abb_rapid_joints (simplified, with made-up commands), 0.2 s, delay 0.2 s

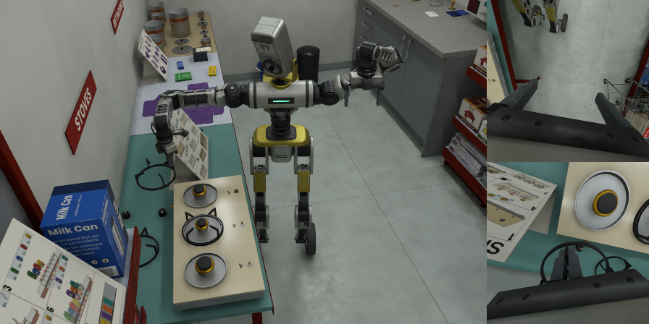R joints 66 87 -55 98 91 -101 64, 362 -486 231, -1 0 -100, 80 60 -1, 5. L joints 163 53 -125 94 -48 115 -143, 330 310 490, 0 0 -100, 0 100 0, 110. Torso joints 432. Base. Camera 1722 -16 1285, -79 -9 -61, -6 100 -6
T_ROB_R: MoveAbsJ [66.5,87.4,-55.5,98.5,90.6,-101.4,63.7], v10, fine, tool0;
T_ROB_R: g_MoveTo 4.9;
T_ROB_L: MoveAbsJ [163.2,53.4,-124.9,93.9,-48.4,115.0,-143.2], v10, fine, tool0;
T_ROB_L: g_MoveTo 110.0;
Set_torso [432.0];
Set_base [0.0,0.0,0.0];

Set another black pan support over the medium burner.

T_ROB_R: MoveAbsJ [65.7,80.9,-54.3,112.6,90.8,-102.3,69.1], v300, fine, tool0;
T_ROB_R: g_MoveTo 0.0;
T_ROB_L: MoveAbsJ [163.2,53.4,-124.9,94.0,-48.4,115.1,-143.2], v10, fine, tool0;
Set_base [-0.1,0.0,0.0];
